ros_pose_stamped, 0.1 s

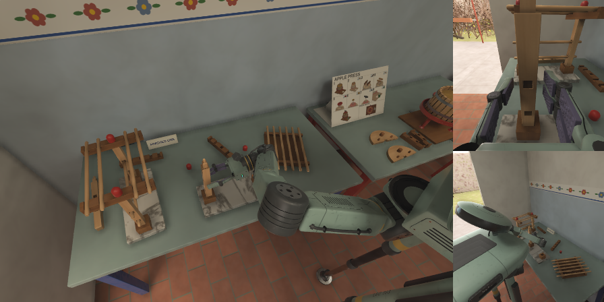R 718 283 913, 34 92 -21, 94 -35 0, 50. Base. Camera 349 509 1590, 49 -41 -76, -64 -77 0
pose: {position: {x: 0.7178, y: 0.2829, z: 0.9129}, orientation: {x: -0.637, y: -0.443, z: -0.518, w: 0.359}}
gripper: {position: 0.0497}
base: {forward: 0.0000, left: 0.0000, turn_left: 0.000}

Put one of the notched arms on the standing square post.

pose: {position: {x: 0.7141, y: 0.2710, z: 0.9179}, orientation: {x: -0.637, y: -0.443, z: -0.518, w: 0.359}}
base: {forward: -0.0001, left: 0.0002, turn_left: 0.000}
